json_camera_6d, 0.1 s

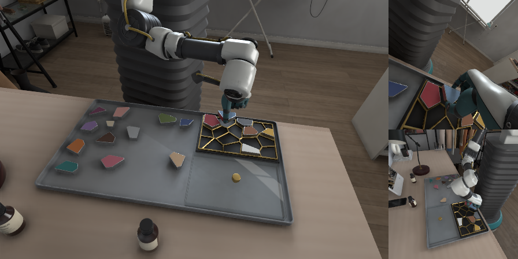R 106 -48 763, -6 72 69, 30 -65 70, 21, tips 15 22 124, 15 72 125, 7 45 62, -10 43 56, -22 42 51. Base. Camera 544, 5 -71 -70
{"arm": {"position": [0.106, -0.048, 0.763], "rotation": [-0.952, -0.247, 0.178, 0.299, -0.651, 0.697], "gripper": 0.021, "thumb": [0.015, 0.022, 0.124], "index": [0.015, 0.072, 0.125], "middle": [0.007, 0.045, 0.062], "ring": [-0.010, 0.043, 0.056], "little": [-0.022, 0.042, 0.051]}, "base": [0.000, 0.000, 0.000]}

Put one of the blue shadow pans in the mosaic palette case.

{"arm": {"position": [0.106, -0.044, 0.766], "rotation": [-0.950, -0.248, 0.189, 0.308, -0.653, 0.692], "gripper": 0.006, "thumb": [0.016, 0.032, 0.122], "index": [0.016, 0.062, 0.123], "middle": [0.007, 0.045, 0.062], "ring": [-0.011, 0.043, 0.056], "little": [-0.021, 0.041, 0.052]}, "base": [0.000, 0.000, 0.000]}
